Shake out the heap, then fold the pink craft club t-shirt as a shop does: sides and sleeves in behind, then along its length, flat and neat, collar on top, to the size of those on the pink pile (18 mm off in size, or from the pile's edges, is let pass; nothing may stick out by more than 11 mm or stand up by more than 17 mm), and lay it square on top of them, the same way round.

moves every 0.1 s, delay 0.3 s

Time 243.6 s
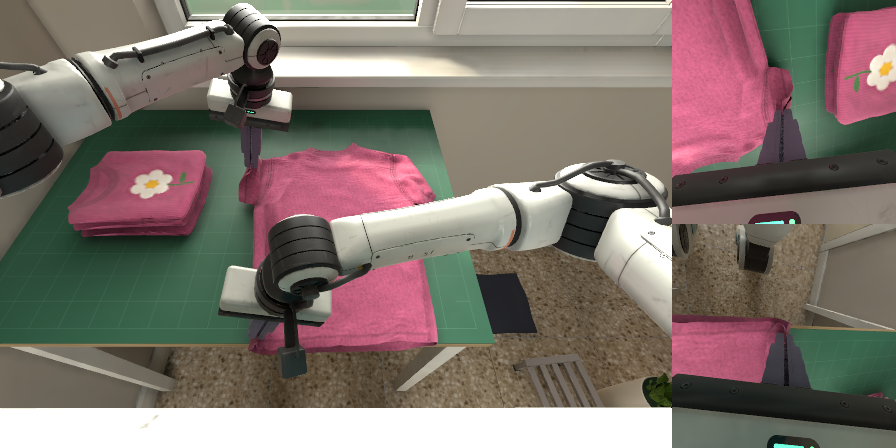C555 R472628286461592500408461500002e573564297 L462614369474596513404474495002e431542303 E500555

R506496500500500509500 L520486500507498509500
R507496500500500509500 L520487499507498509500
R507496500500500510500 L519489500507498509500
R507498500500500510500 L519493501507499509500
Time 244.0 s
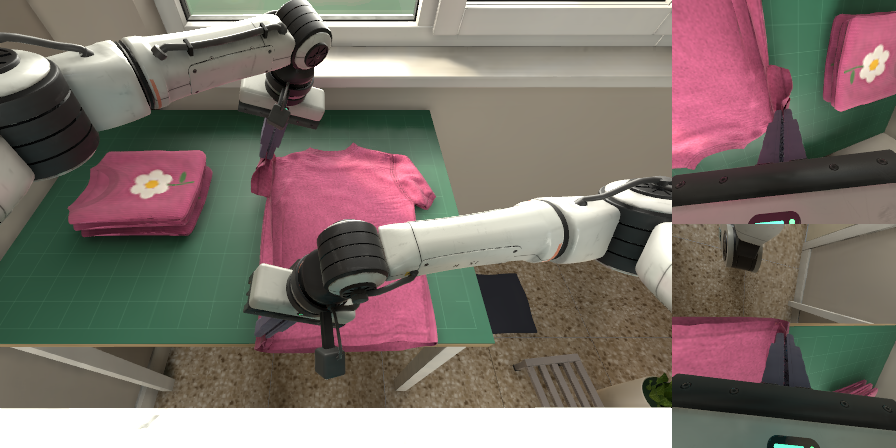C555 R475626286448586500414448500002e585567294 L471608369461589521408462489002e442539304 E500555

R507499500500500509500 L518499500505500505500
R507500500500499508500 L518504499503500499500
R507502500500500508500 L517508500503501497500
R507503500500500508500 L517511501503501497500
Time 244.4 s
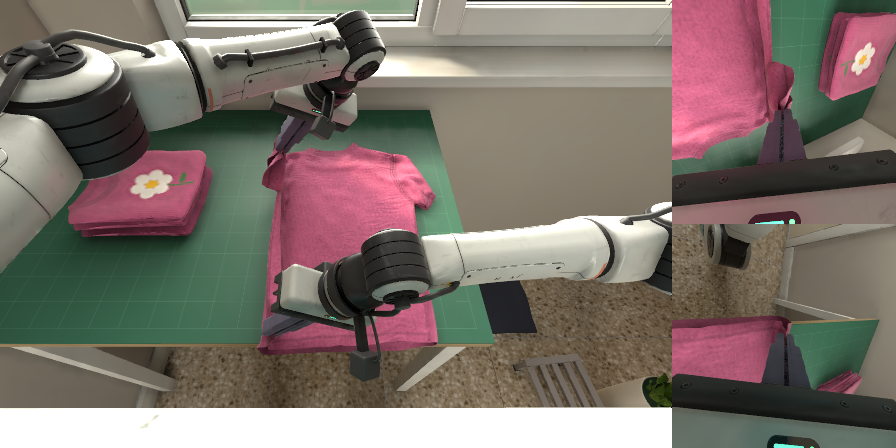C555 R478625286437577500423437500002e596569288 L479605369450582529413453484002e454539303 E500555

R508503500500500508500 L517514500502501497500
R508504500500500508500 L516515500502501497500
R507503500500500508500 L515515500503502497500
R506503500499500508500 L516514500503502497500
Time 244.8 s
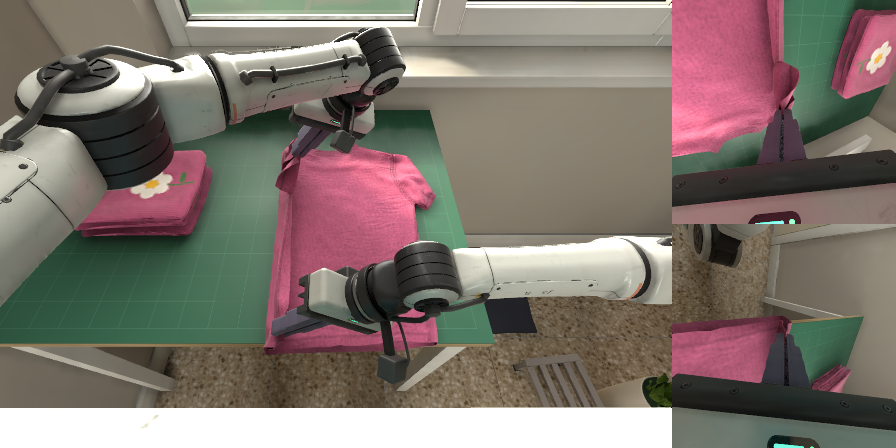C555 R481626286428569500431428500002e604570282 L486609369454583532411458483002e458542303 E500555

R506503500500500506500 L516514500502501496500
R507503500500500503500 L516513500501501496500
R507502500500500502500 L515513500501502495500
R505502500 L515513500501503495500e502504499
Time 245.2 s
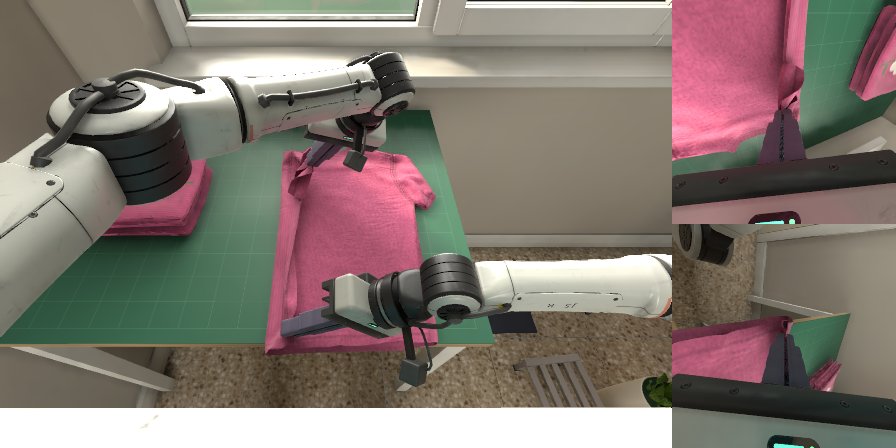C555 R484627286421561500439421500002e611570277 L493615369459584536409463483002e461546301 E500555

R505503500500500501500 L514512500501502496500e504503498
R505503500500500501500 L512511500501502496500
R504502500500500502500 L511510499500501496500
R502501500 L509509500500501497500
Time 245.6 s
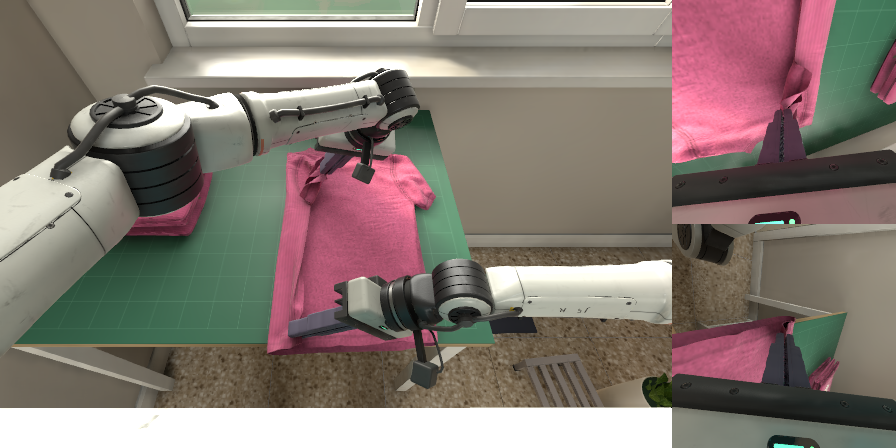C555 R487628286419559500441419500002e613569275 L500621369466586539406469486002e463548301 E500555

R502501500 L508507500500501498500
L506506500501501498500
R501501500500500501500 L504504500
L502503500500501499500
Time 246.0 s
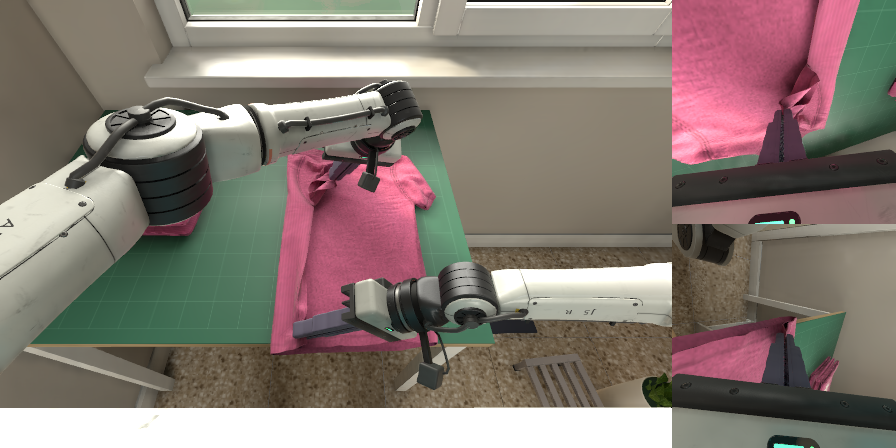C555 R488629286418558500442418500002e614568275 L504625369470587539405473487002e464550300 E500555

hold
L501501500
hold
hold
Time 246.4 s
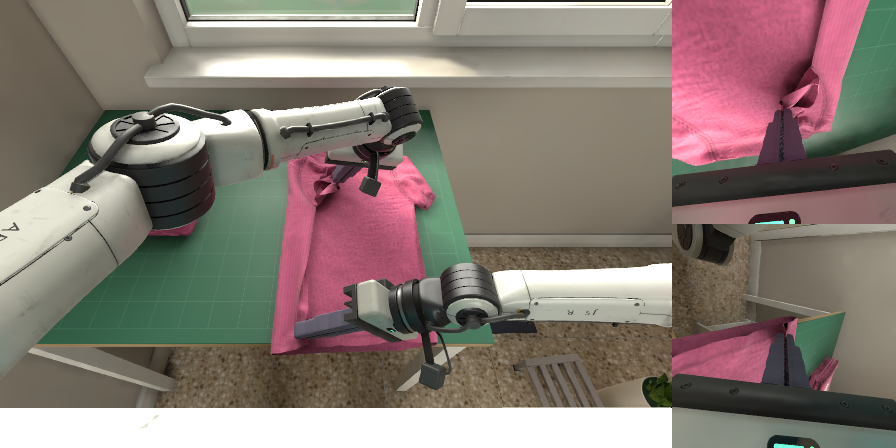C555 R489629286418557500443418500002e614568274 L505626369472587540404474488002e464551300 E500555

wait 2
L501500498499500499500
L503501496497500499500
L504502494496500498500
L506503492496501498500
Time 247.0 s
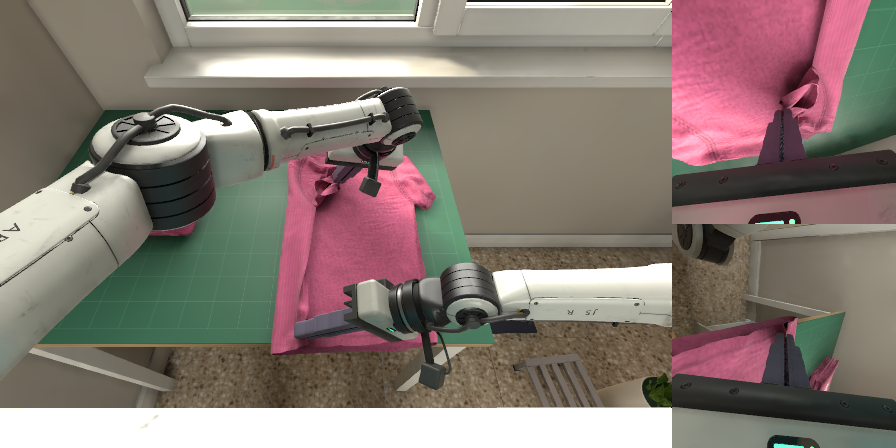C555 R489629287418557500443418500002e614568274 L505627368472588539404475489002e464551300 E500555

L505502493496501498500
L504501495497501498500
L502501497498500499500
hold
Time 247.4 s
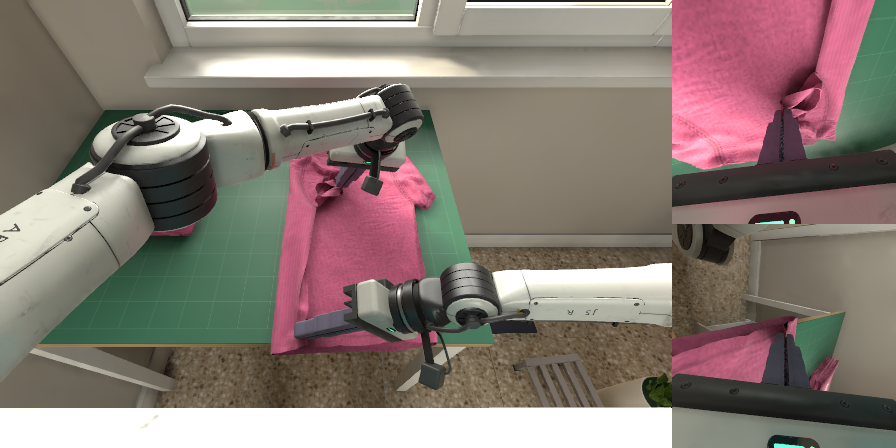C555 R489629286418557500443418500002e614568274 L507627365475591534403477491002e465551299 E500555

hold
hold
R499498500500500500510 L503500500500500500511
R498497500500500500517 L505500501500500500524
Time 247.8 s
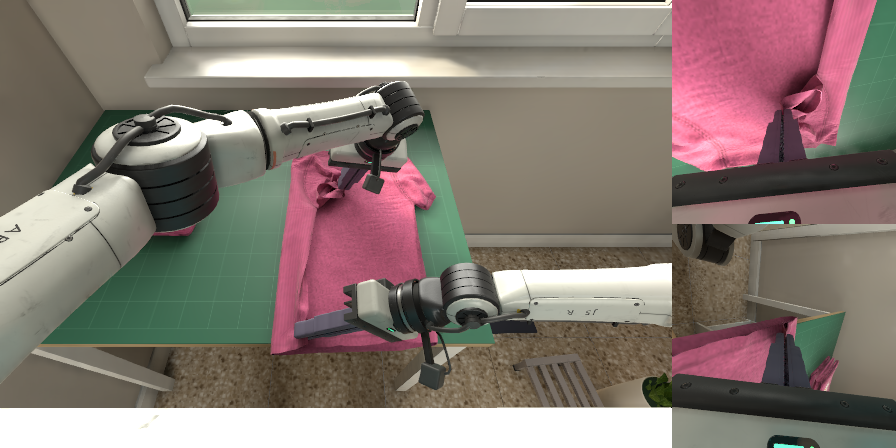C555 R488629286418557500443418500002e614568274 L508628365476591533403477491002e465551299 E500555

R498496500 L507500500
R498496500 L505499501
L504499500
hold
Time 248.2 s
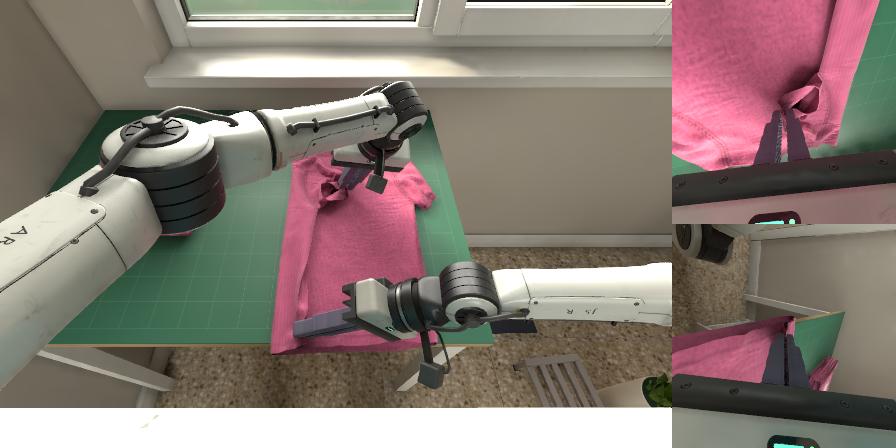C555 R488628287418557500443418500015e614568275 L510628365476591533403477491027e467551298 E500555

hold
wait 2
R504499500 L502499500
R510498500 L505498500
R517497500 L507496499
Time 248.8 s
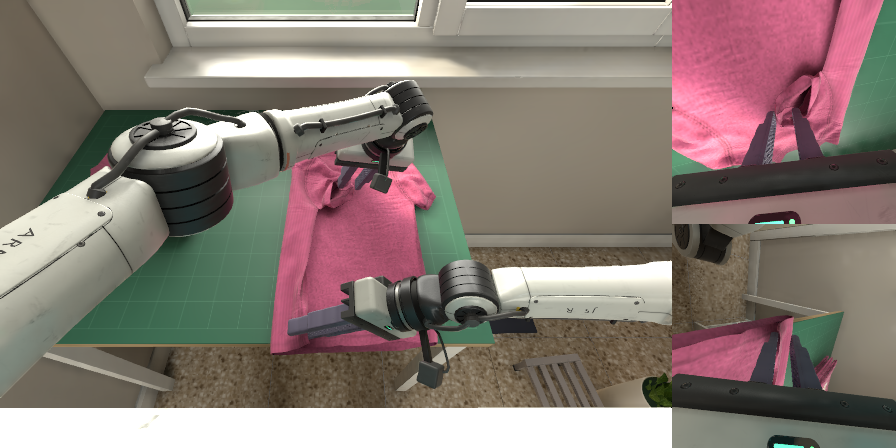C555 R488627287418557500443418500019e614568275 L511627365476591533403477491026e468551298 E500555

R520496500 L507495499
R513496500 L504496499
hold
R500500500
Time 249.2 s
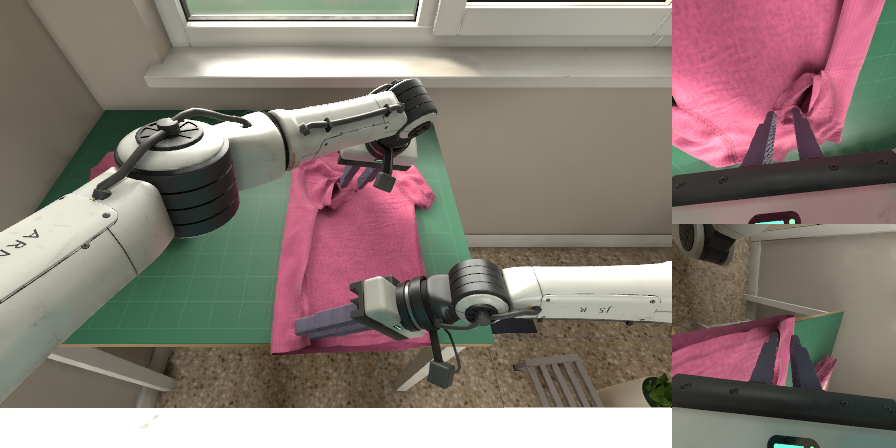C555 R493626287418557500443418500019e619563273 L513626364476591533403477491026e471550297 E500555

hold
hold
hold
hold
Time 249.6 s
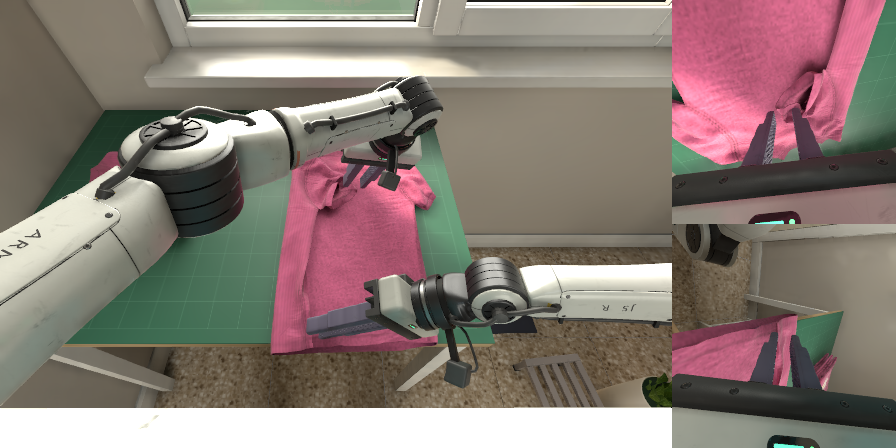C555 R495626287418557500443418500019e620562272 L513626364476591533403477491026e471550297 E500555

L499499500500501499500
L499498500
L499497501500500498497
L499497500499501498500
L498497500499501497500
L497497500500501497500
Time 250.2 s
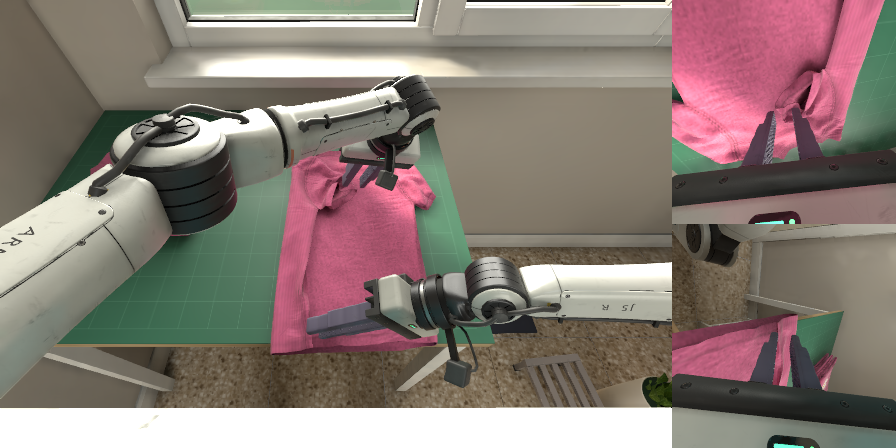C555 R495626287418557500443418500019e620562272 L513625364477592533403478492026e469550298 E500555

L497497500500501497497
L496496500499501496500
L495496500499501496497
L495497500499502495500e481496505
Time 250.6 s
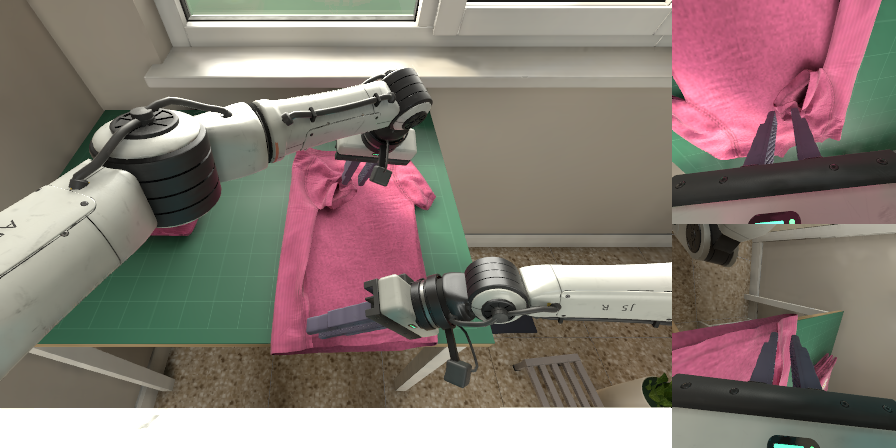C555 R495626287418557500443418500019e620562272 L512624364481593533402483494020e463550300 E500555

L495497499499502495500
L493497500499502495500
L492497500499502494495
L491498500499502494500
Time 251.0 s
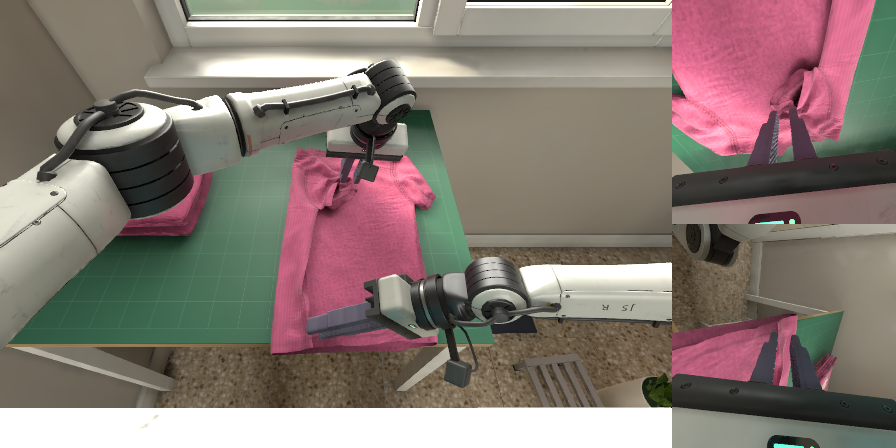C555 R495626287418557500443418500019e620562272 L510622364489594532401489496017e455549302 E500555

L491499500499502495497
L489500500499501496500
L487500500499501498500
L484501499
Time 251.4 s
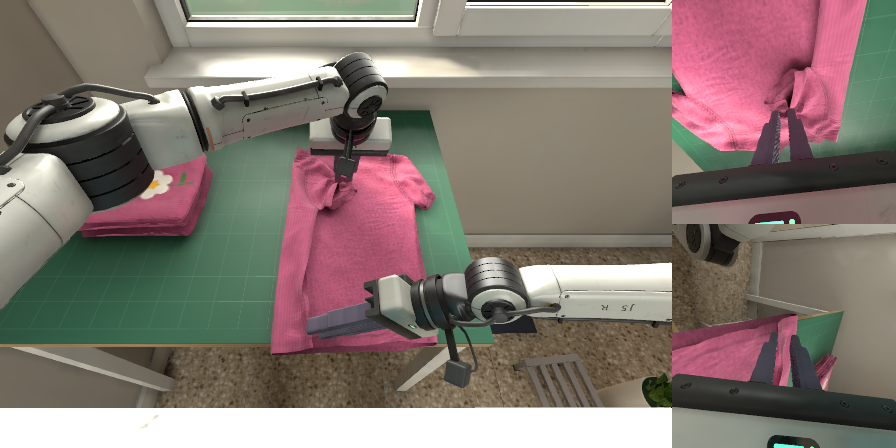C555 R495626287418557500443418500019e620562272 L507621364497595531400497499009e445549303 E500555

L482502499
L480503500
L480504500500500500491
L483504500
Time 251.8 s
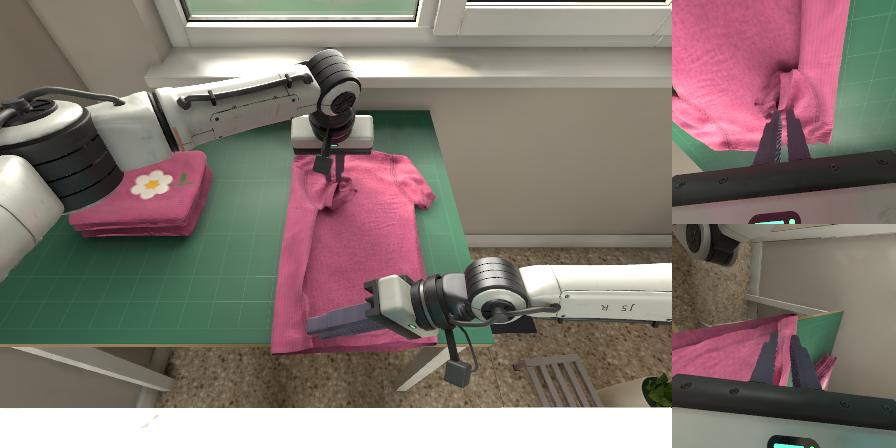C555 R495626287418557500443418500019e620562272 L500621364500595530400500500009e437550302 E500555

L486505500
L491506500
L494508500
L497513499e500503500
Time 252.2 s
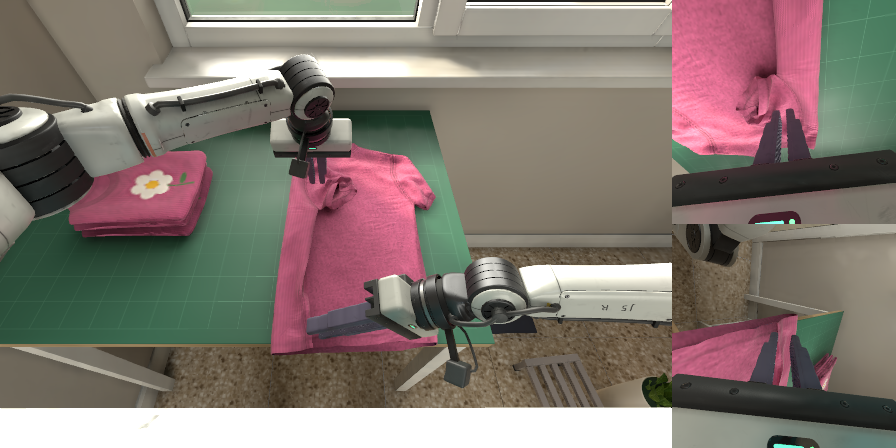C555 R495626287418557500443418500019e620562272 L493623364500595530400500500001e430551301 E500555

L498517498
L501513498
L503508498
L508503497
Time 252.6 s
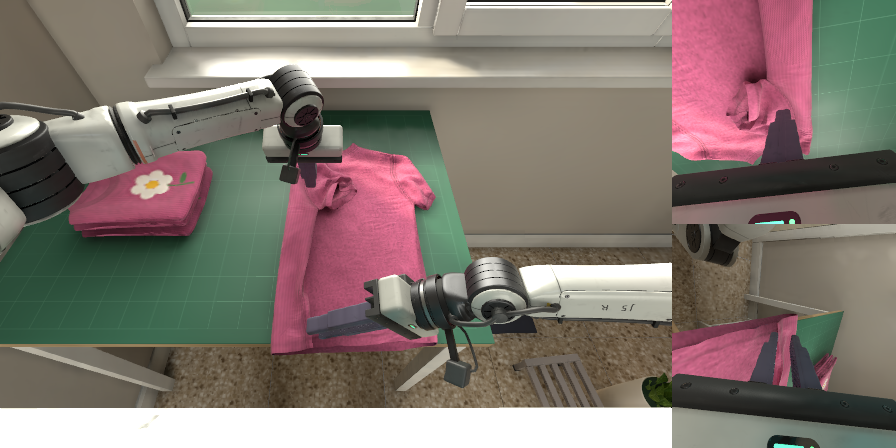C555 R495626287418557500443418500019e620562272 L490627364500595530400500500000e429553301 E500555

L512501496
L517500495
L519500495
L519500495
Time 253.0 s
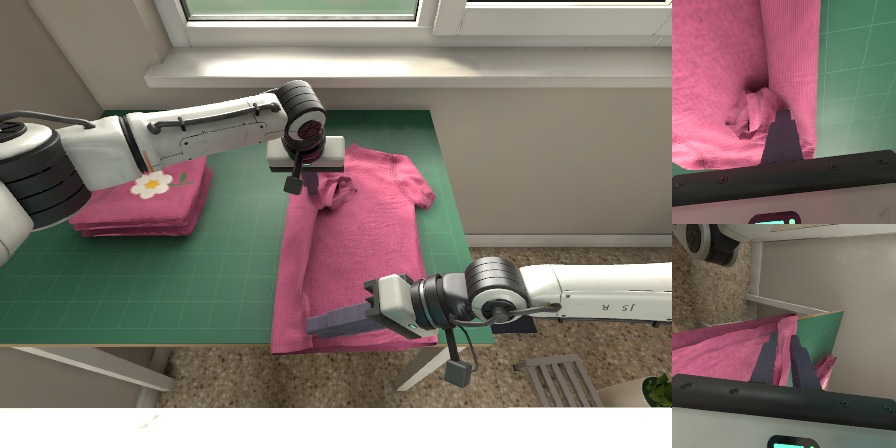C555 R495626287418557500443418500019e620562272 L493630363500595530400500500000e432554301 E500555

L518500495
L518500495
L518500496
L518500496
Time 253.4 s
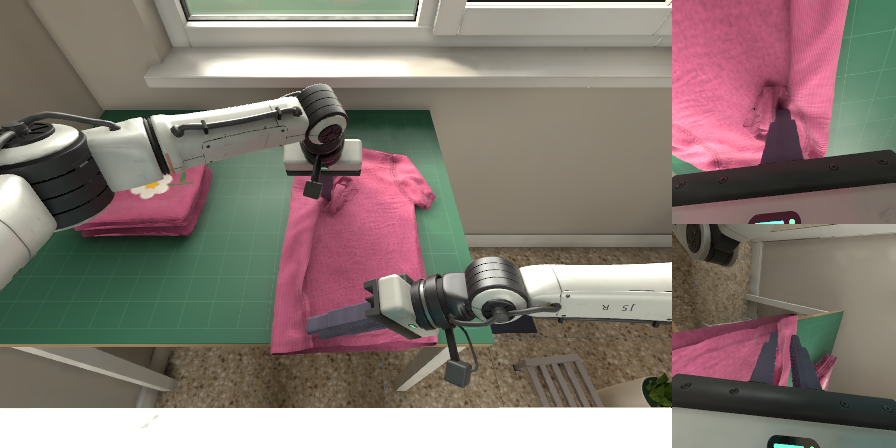C555 R495626287418557500443418500019e620562272 L500630361500595530400500500000e438555301 E500555

L516500496
L512500495e510497501
L509499496
L506497497
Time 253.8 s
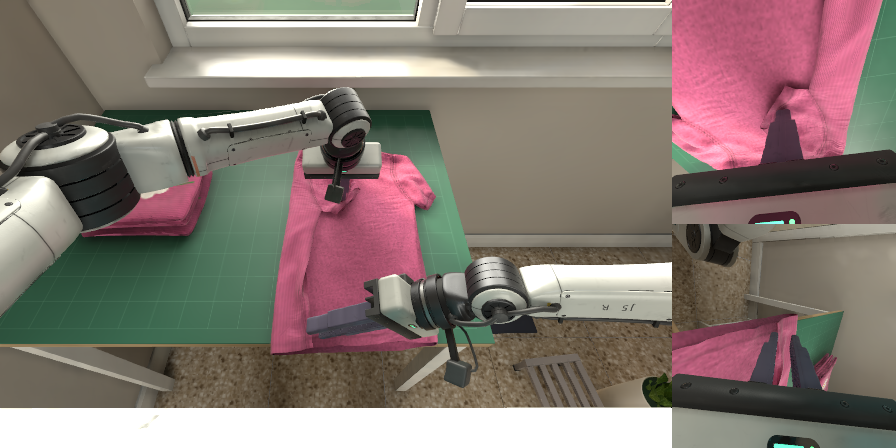C555 R495626287418557500443418500019e620562272 L508630359500595530400500500000e444555301 E500555

L503495496
L502491496
L502489497
L502487497
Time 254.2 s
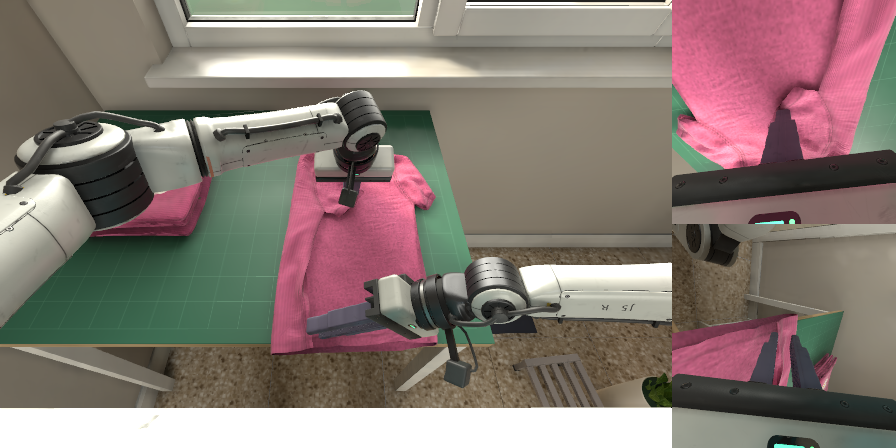C555 R495626287418557500443418500019e620562272 L512630357500595530400500500000e446554302 E500555

L501487498
L501487498
L500488498
L500489498
